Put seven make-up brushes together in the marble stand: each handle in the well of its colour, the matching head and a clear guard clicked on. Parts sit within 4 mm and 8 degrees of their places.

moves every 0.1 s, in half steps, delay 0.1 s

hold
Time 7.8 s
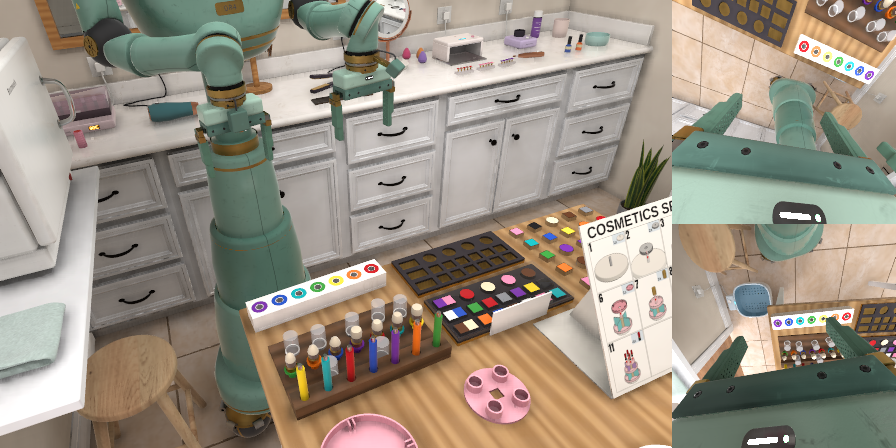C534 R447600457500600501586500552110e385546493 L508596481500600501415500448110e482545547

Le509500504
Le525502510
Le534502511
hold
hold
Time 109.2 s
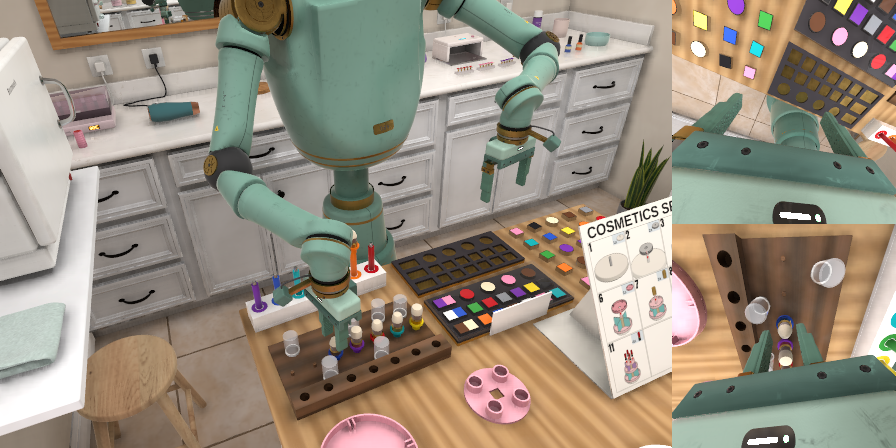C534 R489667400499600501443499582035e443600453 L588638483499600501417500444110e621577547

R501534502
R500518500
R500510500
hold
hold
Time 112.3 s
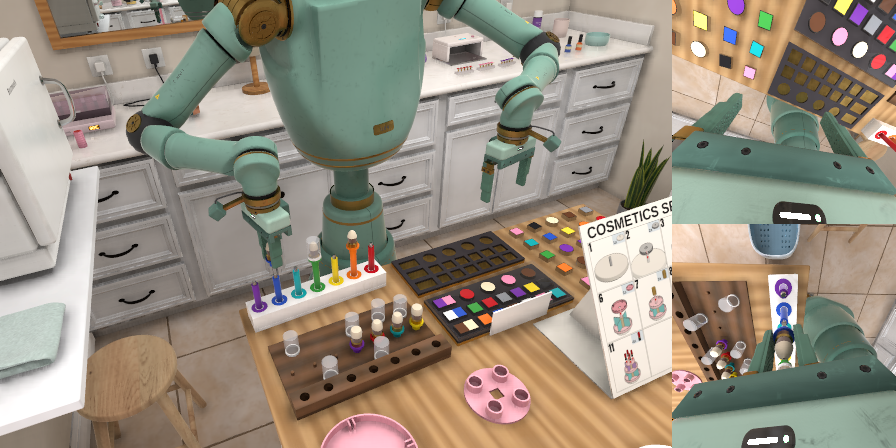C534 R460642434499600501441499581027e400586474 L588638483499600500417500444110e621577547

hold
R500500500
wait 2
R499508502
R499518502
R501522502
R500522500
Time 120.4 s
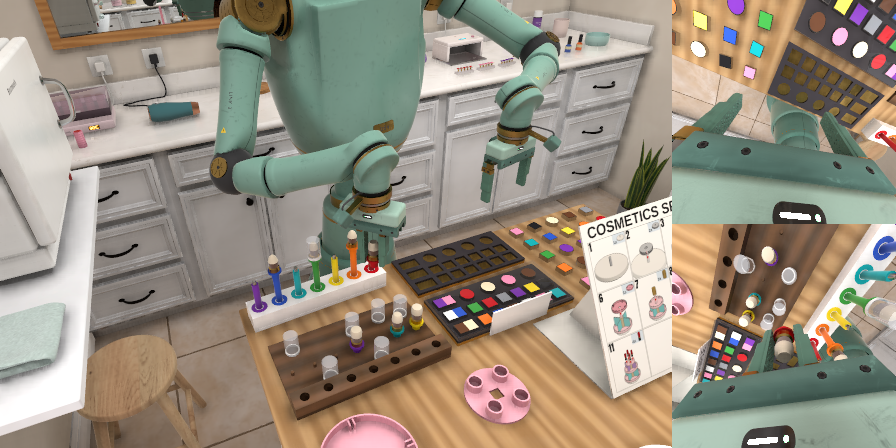C534 R509638432500600499410500544027e443600454 L588638483499600501417500444110e621577547

R501466589502498501500e480474472
R499476589e488482478
R498496585e496502501
R502516576
R501532549
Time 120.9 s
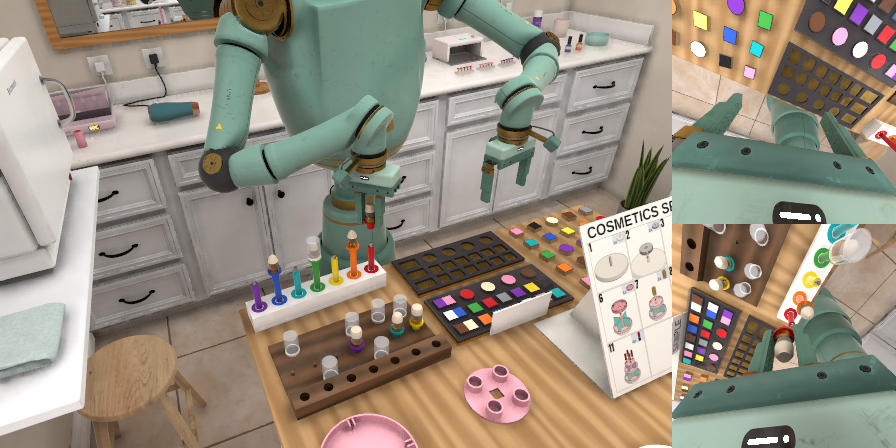C534 R510634454499600500410499543027e440598452 L588638483499600501417500444110e621577547

R500538523
R500532506
R501522502
R500514500
R500508500
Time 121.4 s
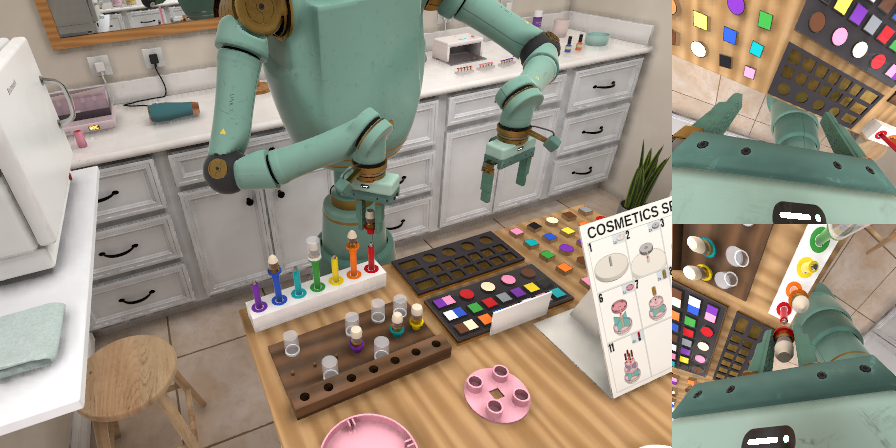C534 R510641456499600501410499543027e440602458 L588638483499600500417500444110e621577547

R500504500
R498502501
hold
hold
hold
R500508500
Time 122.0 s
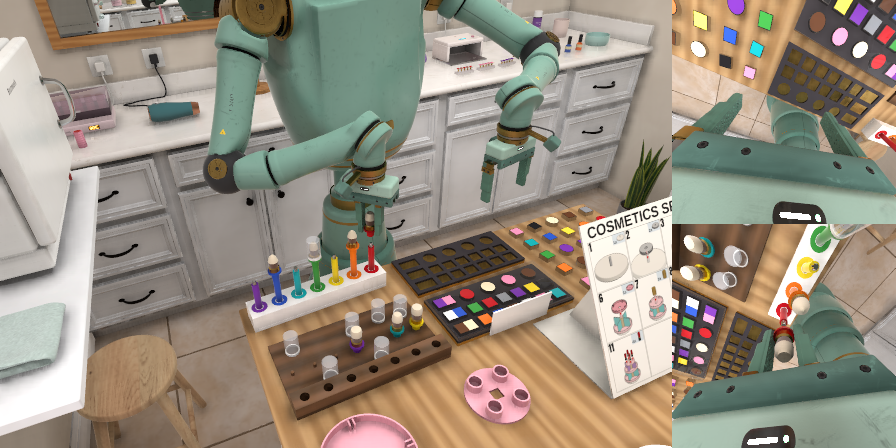C534 R509642456499600501410499543027e439602458 L588638483499600501417500444110e621577547

R500518500e501510518
R501522502
R501522502
R500522500
R500520500
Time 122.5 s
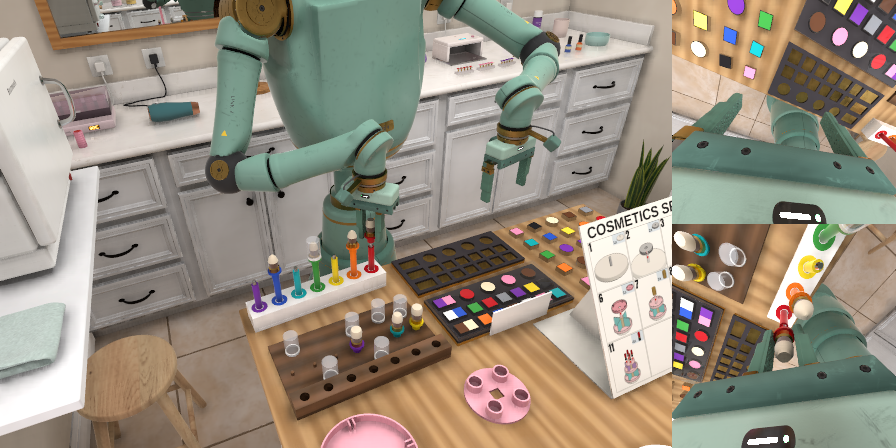C534 R510648456499600501410499543027e439604462 L588638483499600500417500444110e621577547

R500516500
R498518501
R498520501
R498522501
hold
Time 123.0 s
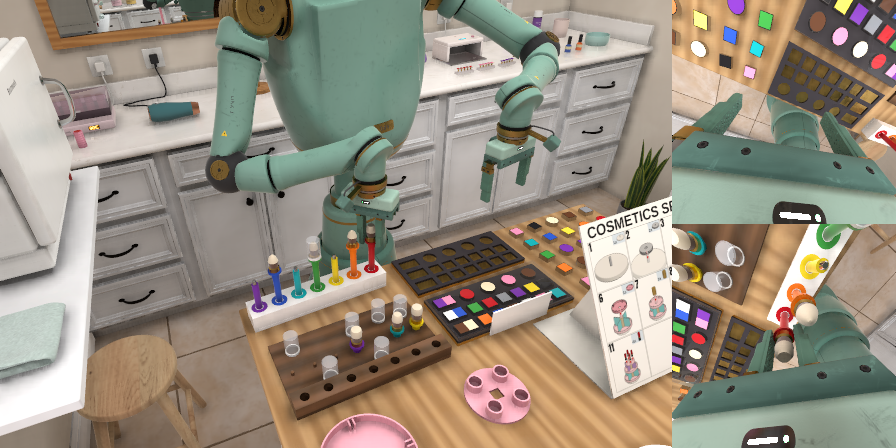C534 R510650456500600500410500543027e439605463 L588638483499600500417500444110e621577547

hold
hold
R498508501
R496502501500500500510
R498500501500500500508
hold
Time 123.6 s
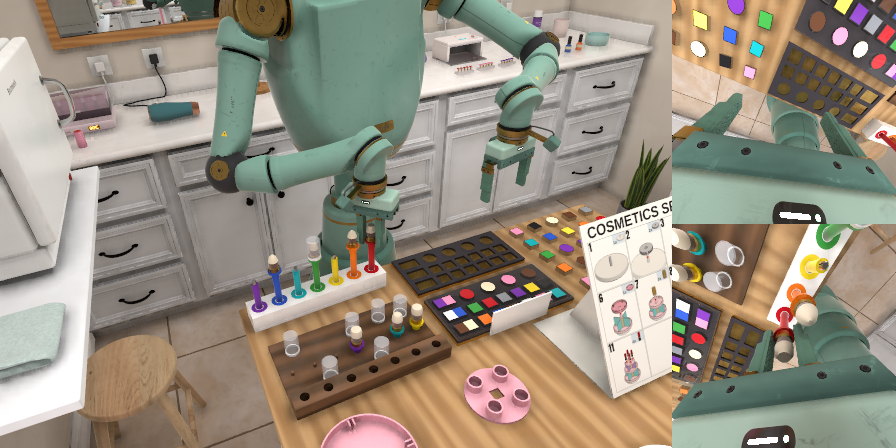C534 R510650456500600500410500543037e439605463 L588638483499600501417500444110e621577547

hold
R501496502
R500482500
R500466500
R498444501e506488478
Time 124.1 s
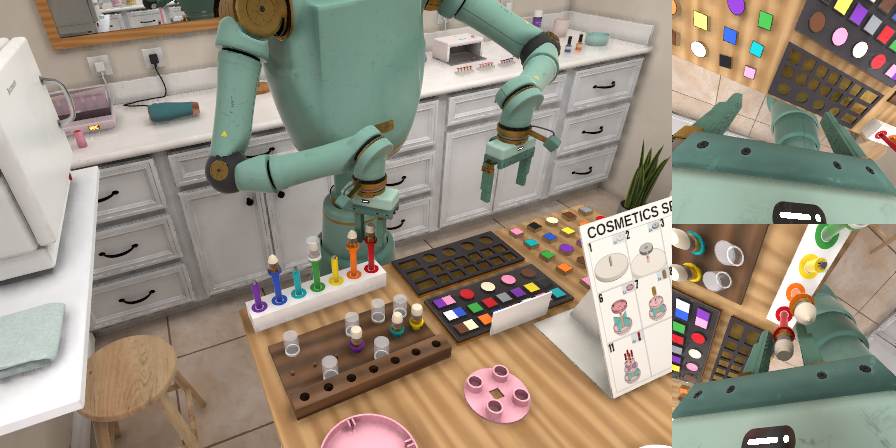C534 R510647456500600500410500543035e439604461 L588638483499600500417500444110e621577547

R498430499e509478458
R498424484500498500500e505454428
R493434467501494502500e498444424
R485466438501482502500
R481498414502472501500
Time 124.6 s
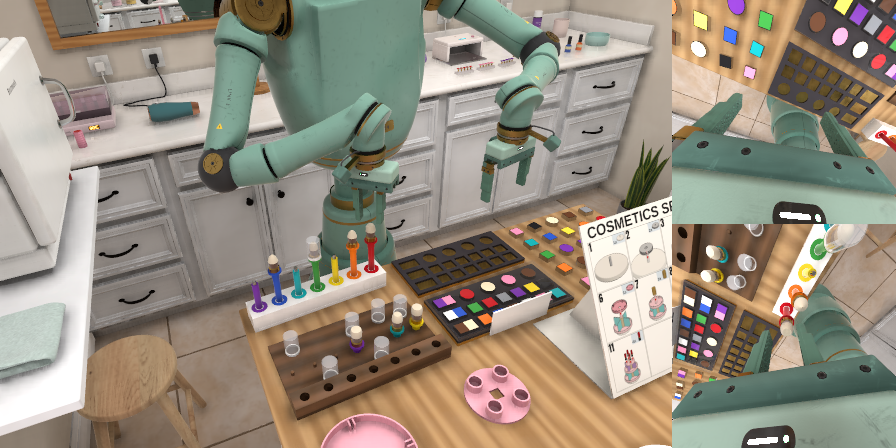C534 R509631451500600500408500540035e439594448 L588638483499600501417500444110e621577547

R480518404502466499500
R480528402500466500500e494512516
R478534404498466501500e503516518
R479538406498464501500
R480544410498464499500
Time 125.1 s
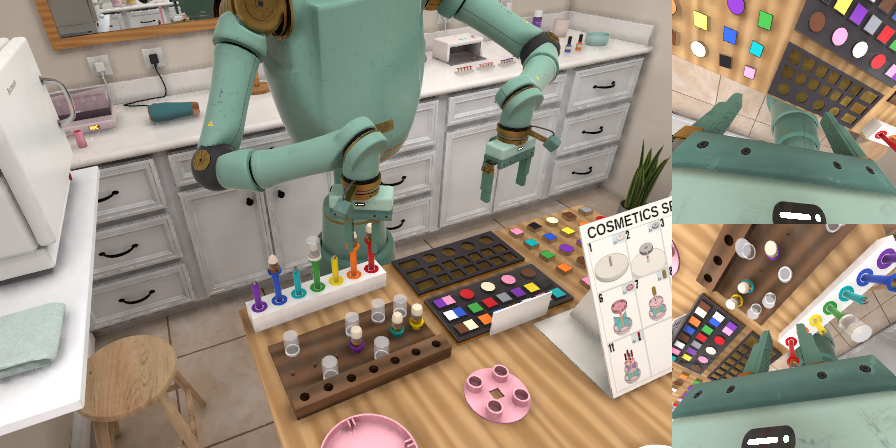C534 R503637426499600501401499510035e438596450 L588638483499600500417500444110e621577547

R481550414498466499500
R484554426498468499500
R488554439496472499500
R493550458496478501500
R496542476498484501500
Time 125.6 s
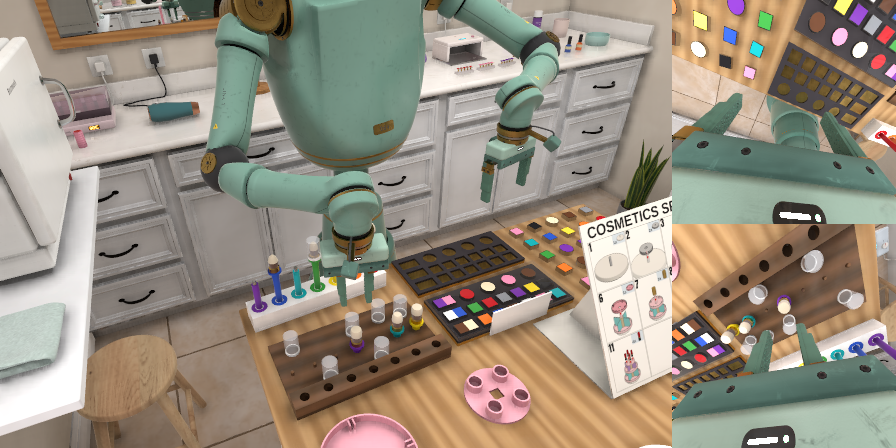C534 R499651407499600501402500482035e443597450 L588638483499600500417500444110e621577547

R499532490498490499500
R499522498
R501514502
R501508502
R500504500
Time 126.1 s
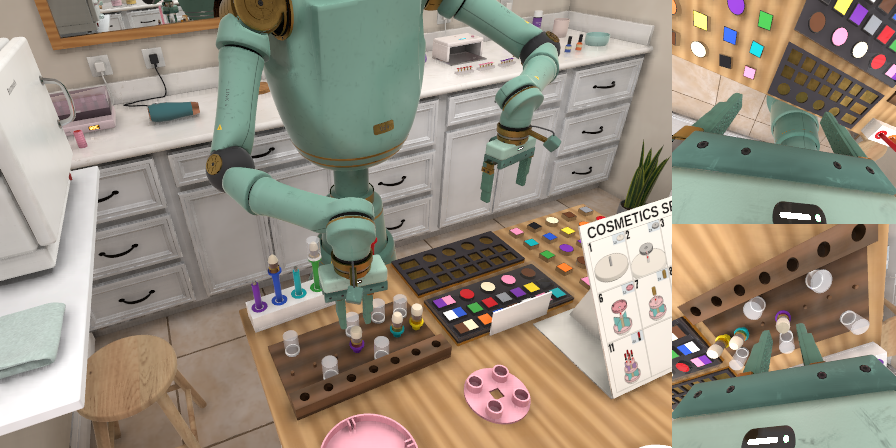C534 R499658405500600500403500476035e444598451 L588638483499600500417500444110e621577547

R500502500
hold
hold
hold
R500516500
R502534499
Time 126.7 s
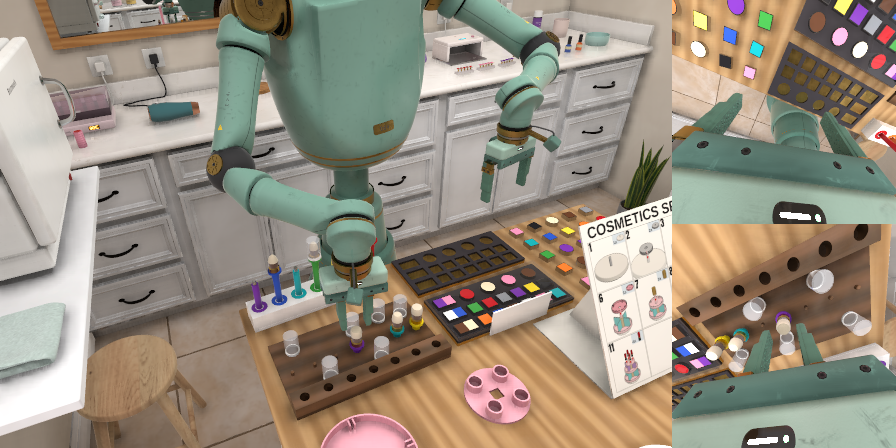C534 R499658405500600500403500476035e444598451 L588638483499600501417500444110e621577547

R502552499
R500558500
R501550502e520512511
R498534501
R501518502
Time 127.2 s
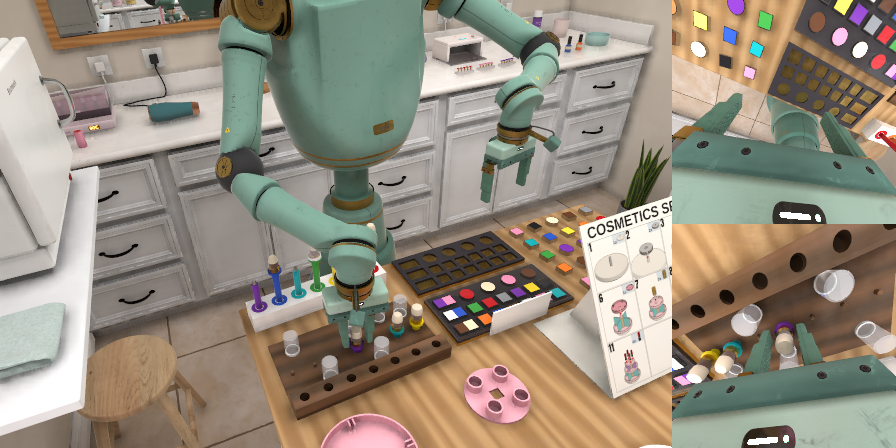C534 R500671405500600501403500476035e449600453 L588638483499600501417500444110e621577547

R500510500
R500504500
hold
hold
R498498501500500500465
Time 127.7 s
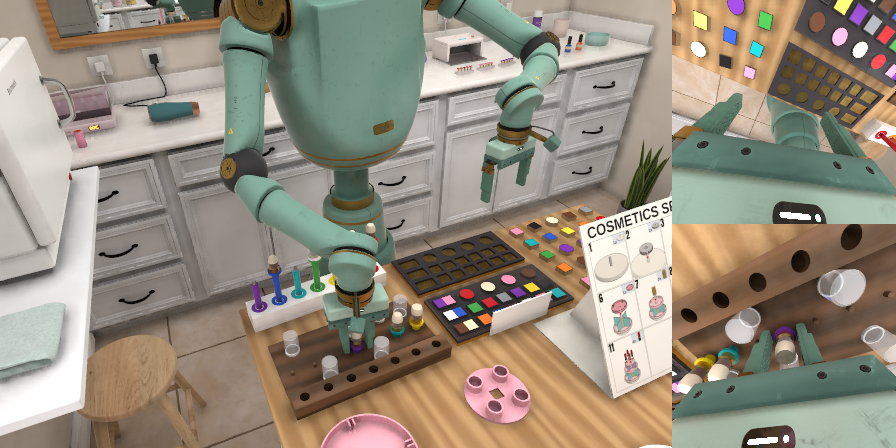C534 R500674405500600500403500476035e449601453 L588638483499600501417500444110e621577547

hold
hold
hold
R500498500
R500484500
R499466502
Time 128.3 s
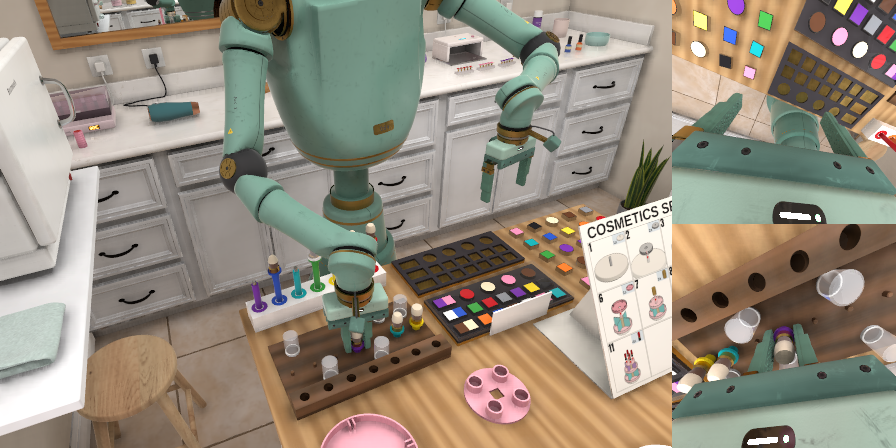C534 R499672405500600500403500476027e449600453 L588638483499600501417500444110e621577547

R493446506500506500500
R484432510500510500500
R467424517502514501500
R450422524502518501500
R440428531502522499500
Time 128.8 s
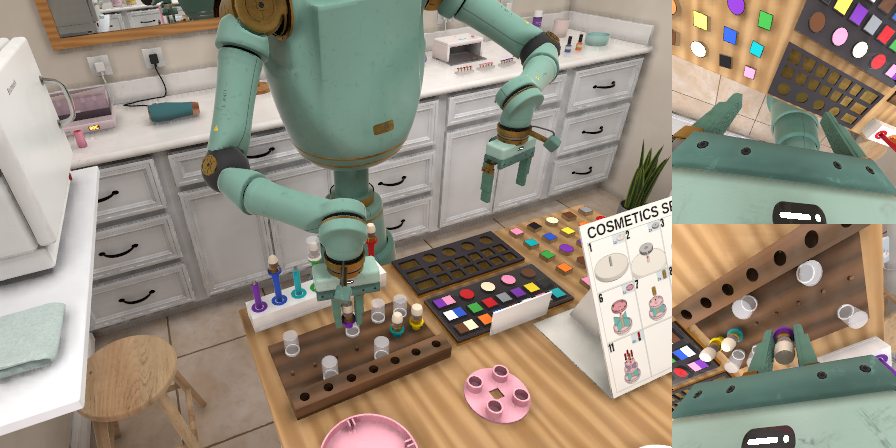C534 R493655408500600499401499486027e437598453 L588638483499600501417500444110e621577547

R431434535502522499500
R426442539502520501500e417470514
R424448539502520501500e415462517
R420454540502520501500e412452520
R416460541502520501500e410444527
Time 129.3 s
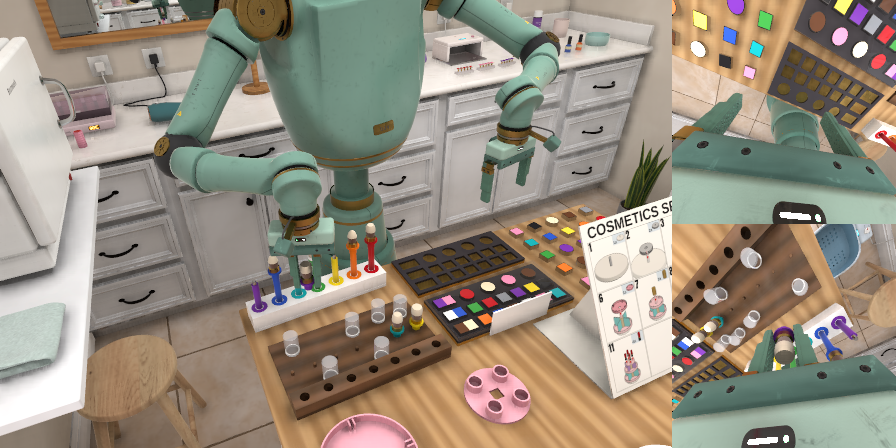C534 R474639417500600499400500505027e414589458 L588638483499600501417500444110e621577547

R413468544502520499500e412440536
R415474544502520499500e417440545
R418486543502520501500e432452554
R427502536502518501500
R450522524502512501500
